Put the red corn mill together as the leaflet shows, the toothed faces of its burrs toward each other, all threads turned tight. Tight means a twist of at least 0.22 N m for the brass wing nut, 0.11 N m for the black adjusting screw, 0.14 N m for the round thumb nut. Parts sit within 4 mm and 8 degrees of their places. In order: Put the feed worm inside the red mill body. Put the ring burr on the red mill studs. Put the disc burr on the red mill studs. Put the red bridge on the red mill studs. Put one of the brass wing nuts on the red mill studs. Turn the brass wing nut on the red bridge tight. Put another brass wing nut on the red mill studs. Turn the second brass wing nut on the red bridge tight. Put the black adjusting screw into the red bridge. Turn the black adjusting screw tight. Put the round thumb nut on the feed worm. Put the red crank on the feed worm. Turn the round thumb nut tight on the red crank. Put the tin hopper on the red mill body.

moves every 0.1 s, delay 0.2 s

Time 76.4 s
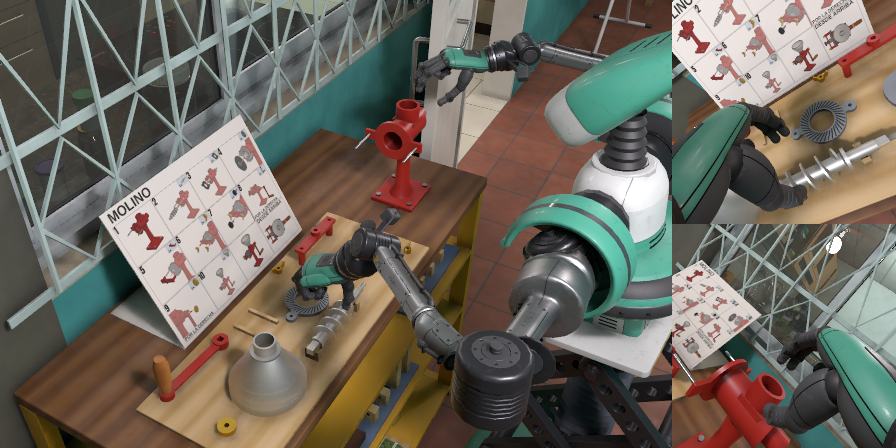C538 R551684602439579497421438496050t515515624i524579625m506580625r490540566l479539559e680685606 L495733485505600508587500450062t515492624i524415625m506415625r490460566l479461559e545672389

hold
hold
hold
hold
L499510496499499499500
L498520493
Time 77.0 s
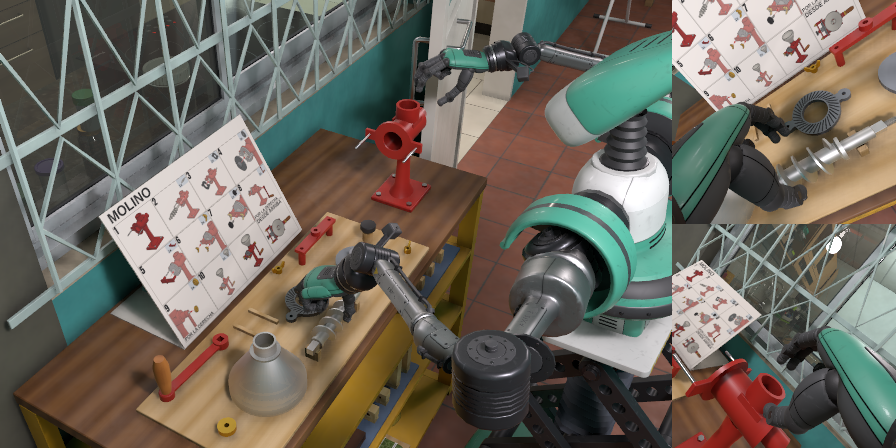C538 R551684602439579497421438496050t515515624i524579625m506580625r490540566l479539559e680685606 L495737484504600508586500449062t515492624i524415625m506415625r490460566l479461559e545672389

L499523495
L500518498
L500513500
L500511499
L500507500
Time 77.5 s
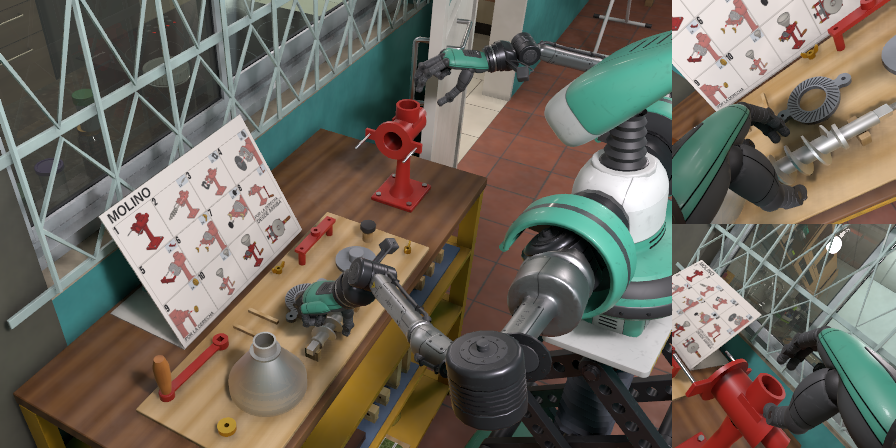C538 R551684602439579497421439496050t515515624i524579625m506580625r490540566l479539559e680685606 L495747482505600507587499450062t515492624i524415625m506415625r490460566l479461559e544673390

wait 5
L500499500
hold
hold
hold
Lt500495500i500505500m500505500
hold
Lt500495500i500505500m500505500
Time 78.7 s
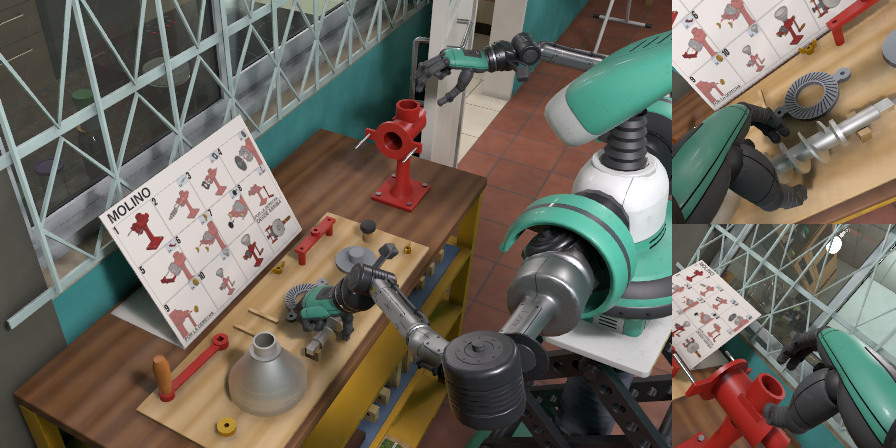C538 R551684602439579497421439496050t515515624i524579625m506580625r490540566l479539559e680685606 L495748483505600507586499450060t515491624i524415625m506416625r490460566l479461559e543674390

Lt500496500i500505500m500505500
Lt500496500i500505500m500505500
Lt500496500i500505500m500505500
Lt500496500i500505500m500505500
Lt500496500i500505500m500505500
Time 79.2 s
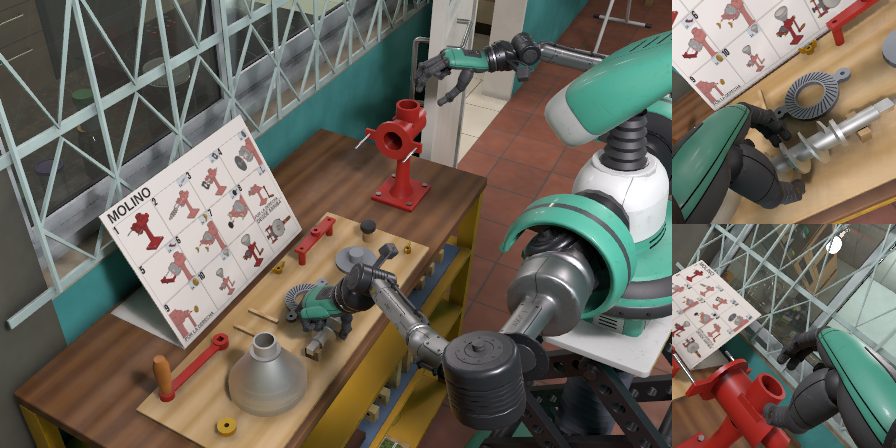C538 R551684602439579497421439496050t515515624i524579625m506580625r490540566l479539559e680685606 L495748483505600507587499450046t515485624i524423625m506424625r490460566l479461559e543674390

Lt500496500i500505500m500505500
Lt500496500i500505500m500505500
Lt500496500i500505500m500505500
Lt500496500i500505500m500505500
Lt500495500i500505500m500505500
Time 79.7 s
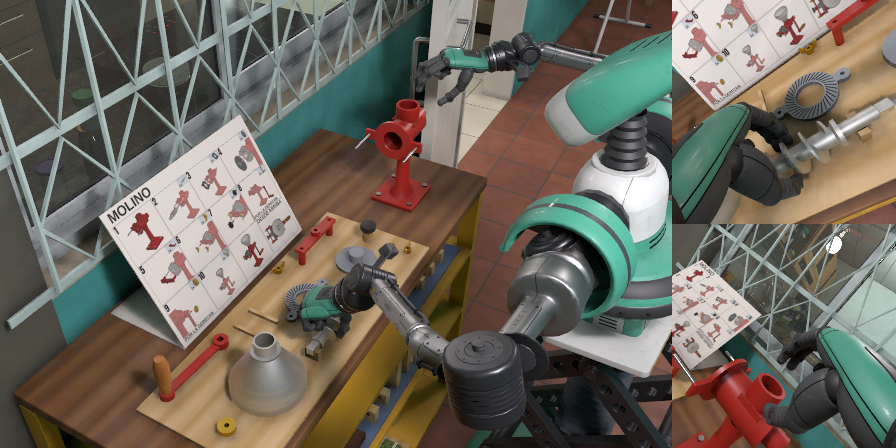C538 R551684602439579497421439496050t515515624i524579625m506580625r490540566l479539559e680685606 L495748483505600507586499450033t515479624i524431625m506431625r490460566l479461559e543674390

Lt500495500i500505500m500505500
Lt499495500i500505500m500505500
Lt499495500i500506500m500506500
Lt499500500i500506500m500506500
Li500507499m500506499
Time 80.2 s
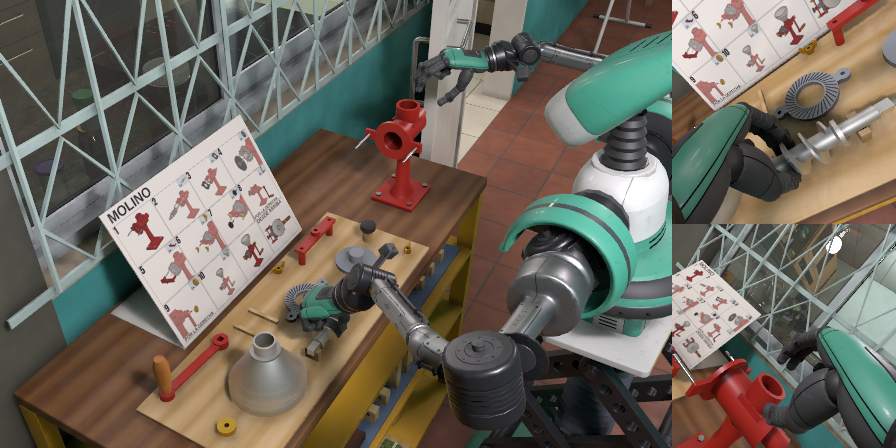C538 R551684602439579497421439496050t515515624i524579625m506580625r490540566l479539559e680685606 L495748483505600507587499450020t515473625i524438626m506438626r490460566l479461559e543674390

Li500508499m500507499
Li499502499m500507499
Lt501491498i498504498m500504498r500500499
Lt502477494i497510496m500509495r500500497l500500498
Lt503466488i497516494m499514492
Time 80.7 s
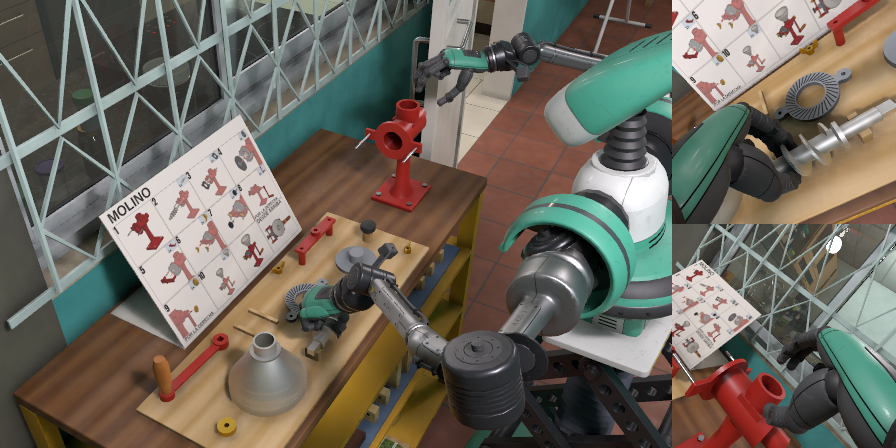C538 R551684602439579497421439496050t515515624i524579625m506580625r490540566l479539559e680685606 L495748483505600507587499450017t515474625i524441626m506442627r490460566l479461559e543674390

Lt504465486i496518493m499517490r500500497l501500497
L501499500t504465485i496519492m499518490r500500497
Li496519492r500500497l501499498
Lr500500497l500499498
Lr500500497l500500498
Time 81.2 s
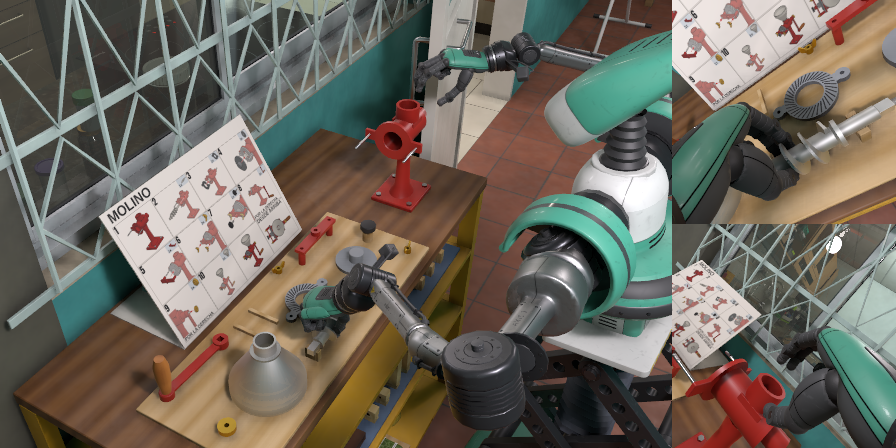C538 R551684602439579497421439496050t515515624i524579625m506580625r490540566l479539559e680685606 L495748482505600507586499450013t515471624i525442626m506443625r490460561l479460555e543674390

Lt503467486l500500498
Lr500499497l500499498
hold
L501496500
Li495519492r500499499l500499498
L501496500500500500500
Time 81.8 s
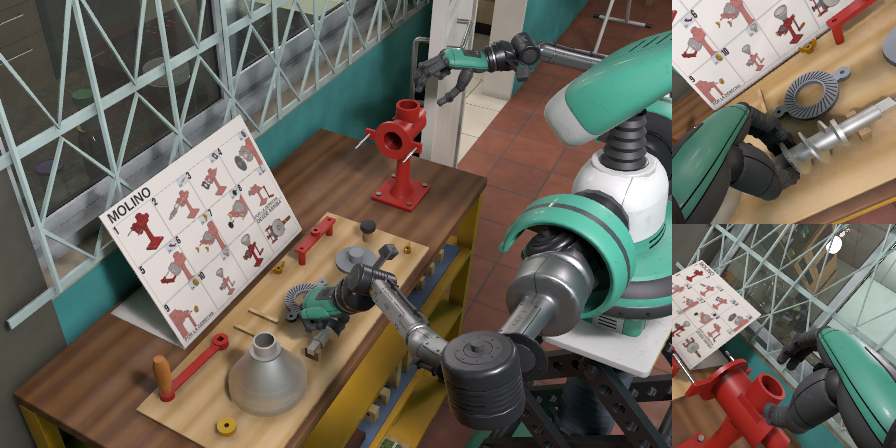C538 R551684602439579497421439496050t515515624i524579625m506580625r490540566l479539559e680685606 L495748483505600507587499450013t515471624i525442626m506443625r490459557l479459552e543674390

hold
Lr499499499
hold
L501494500
L501490500
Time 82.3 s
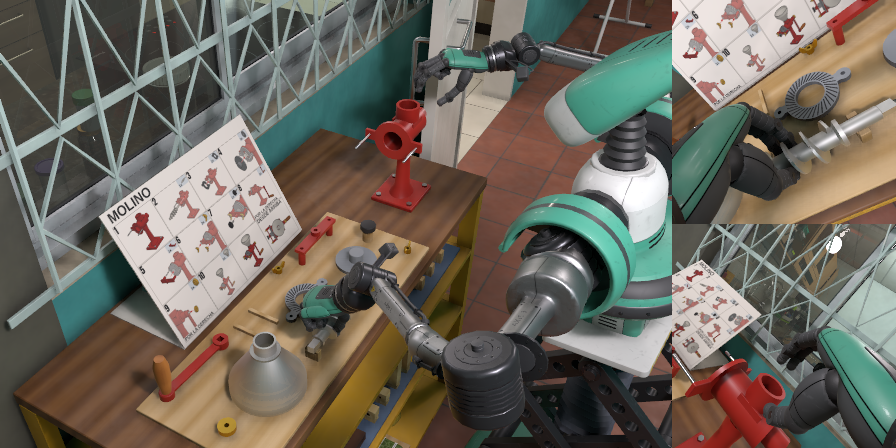C538 R551684602439579497421439496050t515515624i524579625m506580625r490540566l479539559e680685606 L495748483505600507587499450012t515470624i527442626m506443625r490458556l478458551e543674390

L501485500
L501482499
L500475499
L499471502
L494471514499501500500
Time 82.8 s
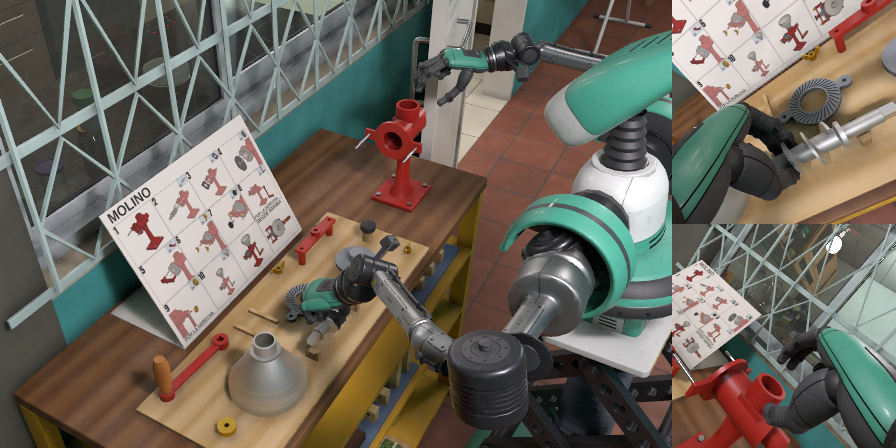C538 R551684602439579497421439496050t515515624i524579625m506580625r490540566l479539559e680685606 L495741482505600507587499450012t515471624i527443625m506443625r490458556l478458551e545672389

L489474527497503500500
L487477542493505501500
L491478552490507502500t504466486i493519492m499516492r500499500
L498477557489508502500e449531560
L505475556491507502500
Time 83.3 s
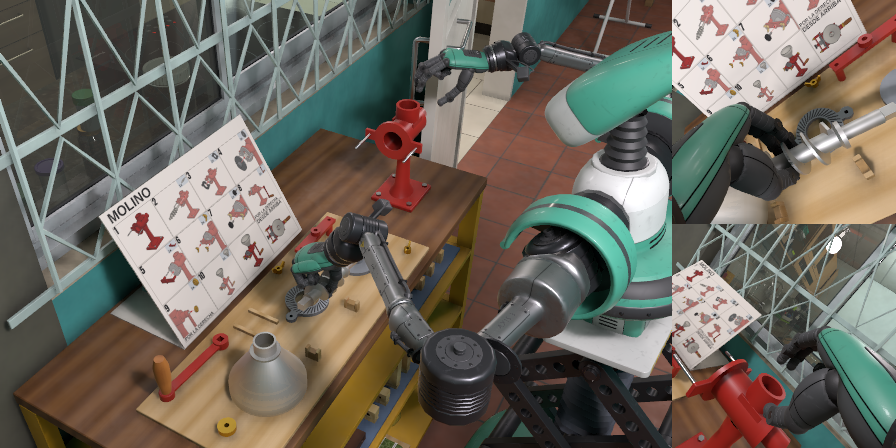C538 R551684602439579497421439496050t515515624i524579625m506580625r490540566l479539559e680685606 L491729497503600497583496445012t515471624i526443626m505444625r490458556l478458551e530683401

L511473554494504502500
L515475552
L517474551504498499500
L519476550508496498500
L521477548511494498500t502467486i498521491e491499542
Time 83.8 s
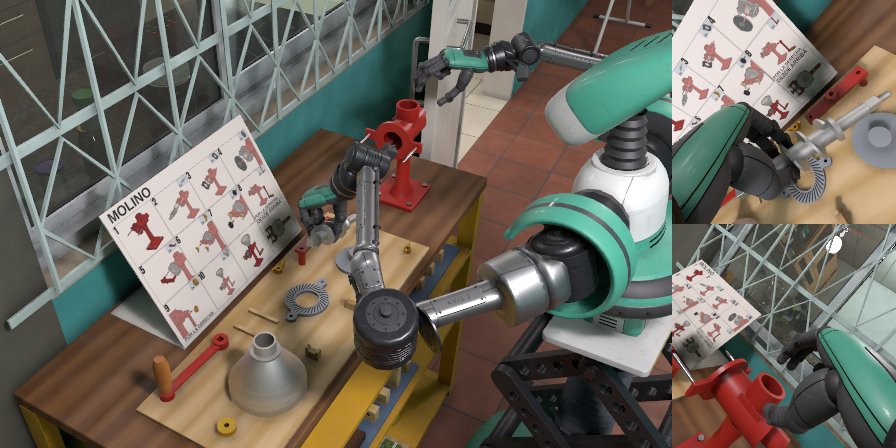C538 R551684602439579497421439496050t515515624i524579625m506580625r490540566l479539559e681685606 L496716526501599490581493441011t516470624i522441626m501446624r490457556l478458551e514690432

L522480547512493498500e494498539
L521485542510493498500e497499536
L519489536508495498500t503468486i492520491e499500532
L515494527e500500526
L512496520e500500519
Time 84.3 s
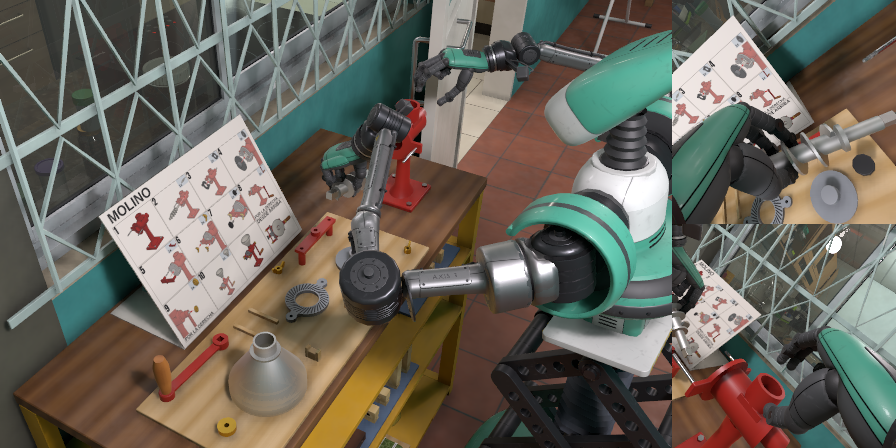C538 R551684602439579497421439496050t515515624i524579625m506580625r490540566l479539559e681685606 L507709548505600506586499449007t514468624i523443625m502448624r490457556l478458551e511690452

L509497515t501472488
L507498511t499473488i502521491m503513493
L504498506
L502497502501500500500t496473488i502519492m502512493
Lt495472487m499509495
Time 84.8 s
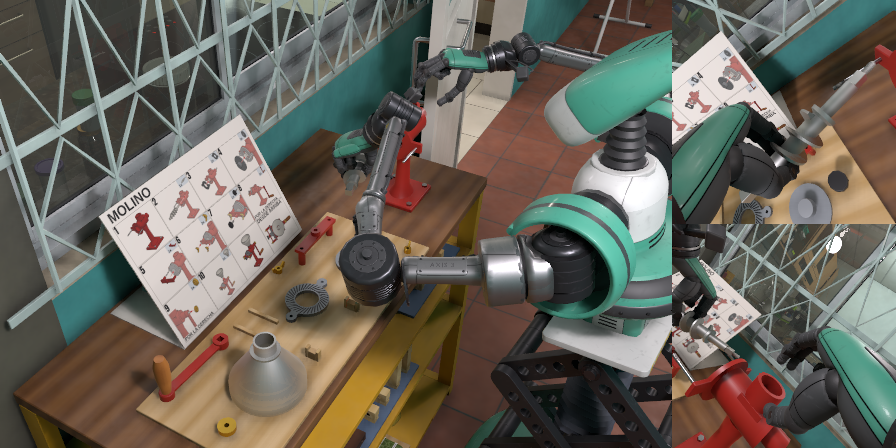C538 R551684602439579497421439496050t515515624i524579625m506580625r490540566l479539559e680685606 L510709554505600506586499449003t519466623i520448624m507448624r490457556l478458551e512690460

hold
hold
Lt495472488m498511494
L501499499
hold
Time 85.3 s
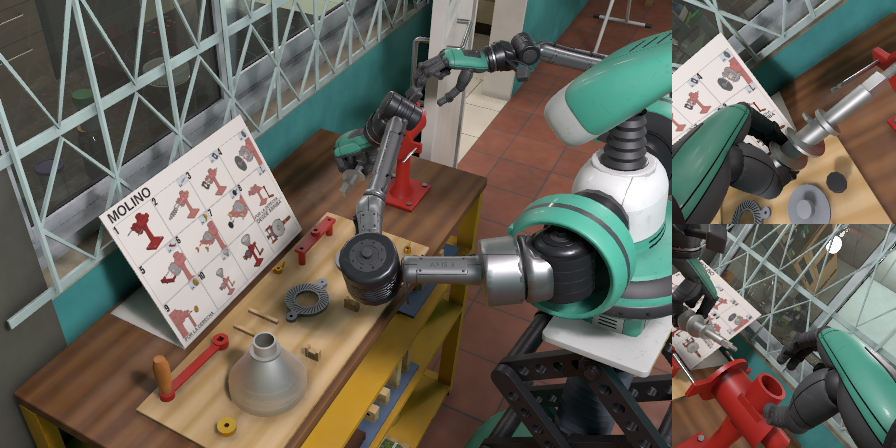C538 R551684602439579497421439496050t515515624i524579625m506580625r490540566l479539559e680685606 L510709554505600507586499449002t517465623i522448624m506447625r490457556l478458551e512690460

Lt497474489m501513493
Lt497475489i498516493m501514492
hold
Lt494473488m497512494
L501499500498499501500
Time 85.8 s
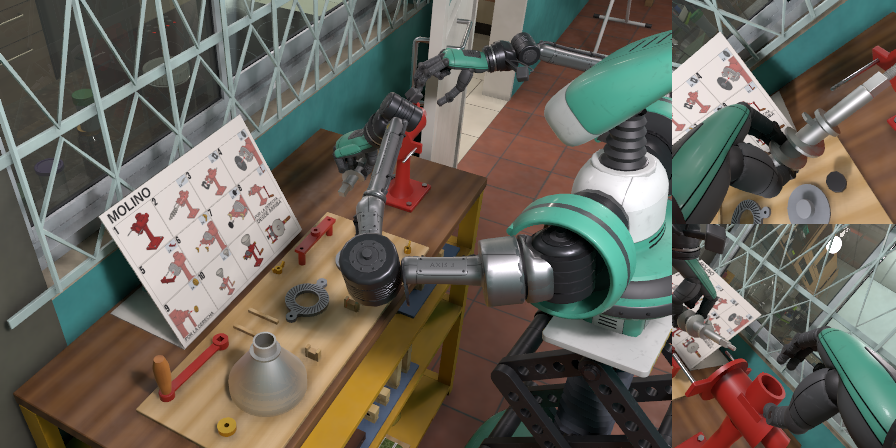C538 R551684602439579497421439496050t515515624i524579625m506580625r490540566l479539559e680685606 L510709554505600507586499449001t517464623i522447624m508447625r490457556l478458551e512690459

L503501502494499503500t494473488i498517493m498513493
L505502504491500505500t496474488i498518492m501516491
L506502506490500506500t497475489i498519492m502517490
L505502505490500506500t498474488i496516493
L504502504490500505500
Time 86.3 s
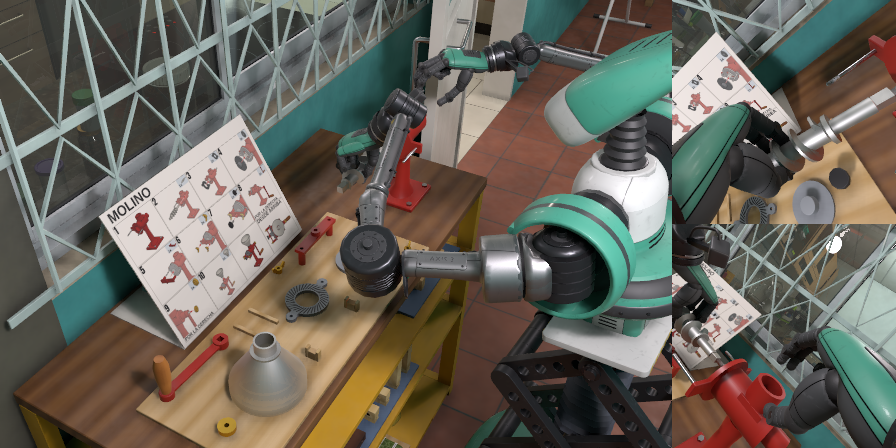C538 R551684602439579497421439496050t515515624i524579625m506580625r490540566l479539559e680685606 L511711555499600496587499450000t512463622i526449624m504448625r490457556l478458551e513688466

L505501505492500504500t497473488i494516493m499513493
L506499508
L506498508499500501500
Lt494472487m496512493
L502498501
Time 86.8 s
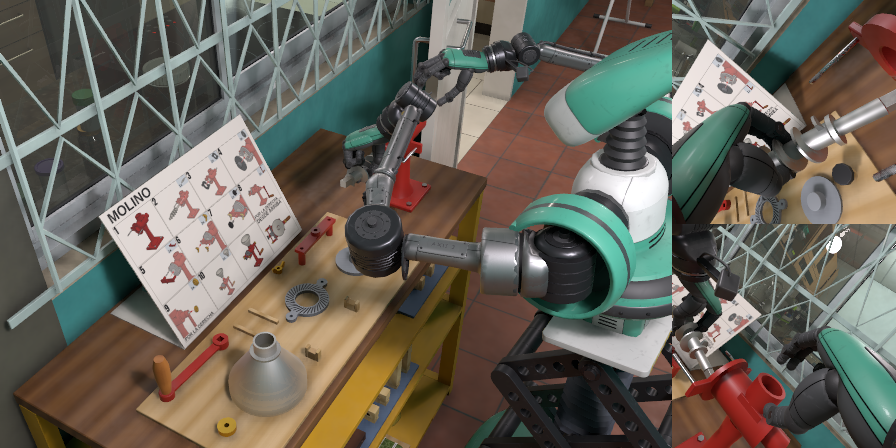C538 R551684602439579497421439496050t515515624i524579625m506580625r490540566l479539559e680685606 L513712558492598484587499450000t517463623i528448625m509448625r490457556l478458551e515686474

Lm497514492
Lt496473488i491517492m500515491
L501499499501499500500
L502498499503497499500i491518492m498514492
L501498499504495499500i493520491m499515491
